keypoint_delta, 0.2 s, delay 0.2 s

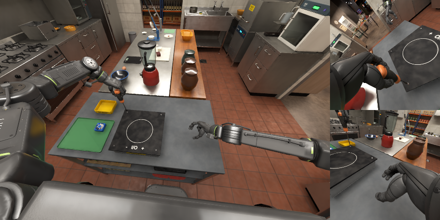R 152 548 275, -52 85 -8, -15 -1 99, 44, tips 12 11 104, 20 67 105, 5 68 105, -8 34 55, -18 33 50. L -275 462 480, -1 100 0, -100 -1 -3, 26, tips 14 -18 105, 20 -57 106, 6 -57 105, -9 -36 47, -18 -35 43. Base. Head 6 51. Camera 721, 0 78 62, 100 0 0

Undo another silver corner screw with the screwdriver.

R500500499501499496500499505t500500500i500500500m500500500r500500500l500500500 L500499498518501506487500495t500480494i499510497m499510496r500501500l500500500 B500500500
